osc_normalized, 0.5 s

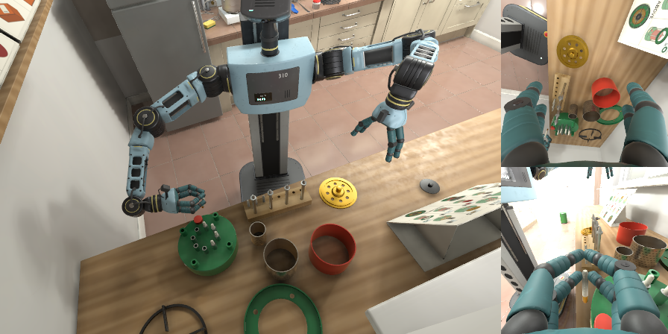R 455 -313 885, -16 97 -21, 99 16 0, 0, tips 18 -7 130, 19 6 130, -19 12 131, -19 -10 131. L 453 260 1051, 9 -18 -98, 89 45 0, 112, tips 19 66 131, 19 -66 131, -19 -66 131, -19 66 131. Base. Camera 967 -118 1650, -63 -1 -78, 10 99 -9

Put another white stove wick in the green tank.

[0.336, -0.167, 0.043, 0.282, -0.038, -0.636, 0.99, 0.000, 0.000, 0.000, 0.000, 0.000, 0.000, 0.000, 0.000, 0.000, 0.000, 0.000, 0.000, -0.001, -0.002, 0.001, 0.000, 0.000, 0.000, -1.00, 0.000, 0.000, 0.000, 0.000, 0.000, 0.000, 0.000, 0.000, 0.000, 0.000, 0.000, 0.000, 0.000, 0.000, 0.000]
